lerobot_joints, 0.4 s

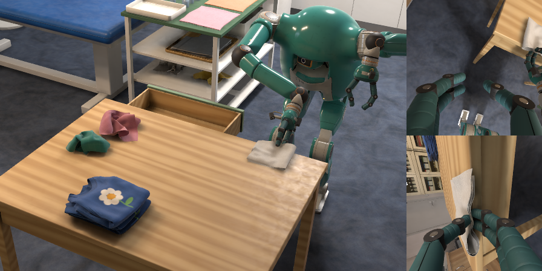R joints 120 28 -88 82 -156 74 98, 717 65 785, 89 1 -45, -45 0 -89, 0, tips 0 -13 146, 12 3 147, -12 4 148. L joints 149 100 -93 124 -86 81 -15, 510 292 920, 42 0 -91, 30 -94 14, 30, tips 0 24 145, 12 -23 147, -12 -23 147. Torso joints 278. Base. Camera 2437 580 1978, -75 -36 -55, -45 89 2
{"right_j1.pos": 120.1, "right_j2.pos": 28.4, "right_j3.pos": -88.3, "right_j4.pos": 82.1, "right_j5.pos": -155.7, "right_j6.pos": 74.5, "right_j7.pos": 97.9, "right_grip.pos": 0, "right_thumb_x.pos": 0.0, "right_thumb_y.pos": -12.9, "right_thumb_z.pos": 146.3, "right_index_x.pos": 11.5, "right_index_y.pos": 2.7, "right_index_z.pos": 147.5, "right_middle_x.pos": -11.5, "right_middle_y.pos": 3.7, "right_middle_z.pos": 147.8, "left_j1.pos": 148.9, "left_j2.pos": 100.3, "left_j3.pos": -93.0, "left_j4.pos": 124.0, "left_j5.pos": -85.6, "left_j6.pos": 80.9, "left_j7.pos": -15.4, "left_grip.pos": 23, "left_thumb_x.pos": 0.0, "left_thumb_y.pos": 23.9, "left_thumb_z.pos": 145.3, "left_index_x.pos": 11.5, "left_index_y.pos": -22.8, "left_index_z.pos": 146.8, "left_middle_x.pos": -11.5, "left_middle_y.pos": -22.8, "left_middle_z.pos": 146.6, "t1.pos": 278.0, "forward.pos": 0.0, "left.pos": 0.0, "turn_left.pos": 0.0}

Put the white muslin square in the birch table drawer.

{"right_j1.pos": 121.6, "right_j2.pos": 29.0, "right_j3.pos": -86.6, "right_j4.pos": 82.1, "right_j5.pos": -151.1, "right_j6.pos": 74.8, "right_j7.pos": 94.7, "right_grip.pos": 0, "right_thumb_x.pos": 0.0, "right_thumb_y.pos": 5.0, "right_thumb_z.pos": 138.3, "right_index_x.pos": 11.5, "right_index_y.pos": -11.7, "right_index_z.pos": 140.5, "right_middle_x.pos": -11.5, "right_middle_y.pos": -10.9, "right_middle_z.pos": 141.0, "left_j1.pos": 148.9, "left_j2.pos": 100.3, "left_j3.pos": -93.0, "left_j4.pos": 124.0, "left_j5.pos": -85.6, "left_j6.pos": 80.9, "left_j7.pos": -15.4, "left_grip.pos": 24, "left_thumb_x.pos": 0.0, "left_thumb_y.pos": 24.6, "left_thumb_z.pos": 145.3, "left_index_x.pos": 11.5, "left_index_y.pos": -23.4, "left_index_z.pos": 146.7, "left_middle_x.pos": -11.5, "left_middle_y.pos": -22.9, "left_middle_z.pos": 146.5, "t1.pos": 278.0, "forward.pos": 0.0, "left.pos": 0.0, "turn_left.pos": 0.0}
